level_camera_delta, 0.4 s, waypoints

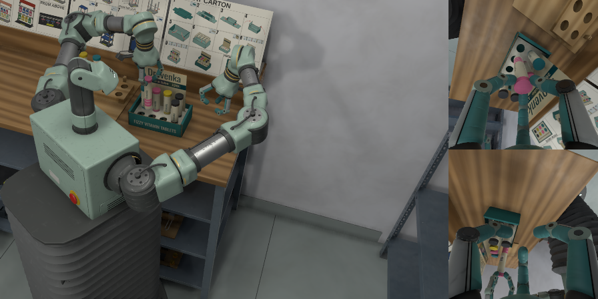R 70 1042 1355, -33 94 9, -48 -9 -87, 37, tips 0 -27 132, 23 13 133, -23 13 133. L -173 1012 1448, 3 99 16, -71 -9 69, 27, tips 0 21 146, 19 -11 146, -19 -11 146. Base. Camera 1232, 7 68 73, 99 -11 0

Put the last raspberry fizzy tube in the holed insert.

R498499500500500500501t500500501i500500500m499500501 L516522497499500499485t500487495i484509491m516510491 B500500500
